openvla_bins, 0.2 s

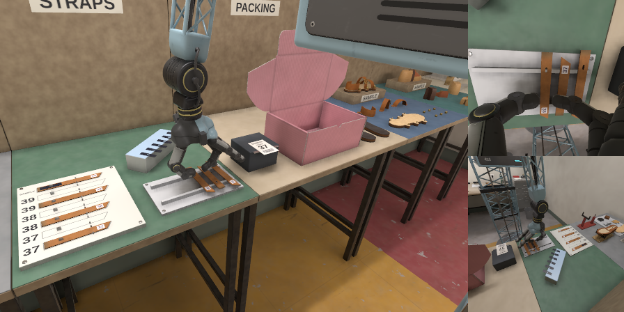R -100 45 826, 5 84 55, 84 -33 43, 19, tips 0 -23 158, 30 124 157, 0 20 160, -30 125 157. Base. Camera 496, 5 -87 -49

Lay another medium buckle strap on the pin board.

127 136 133 128 128 128 31 128 128 128 128 128 128 128 128 128 128 128 128 128 128 128
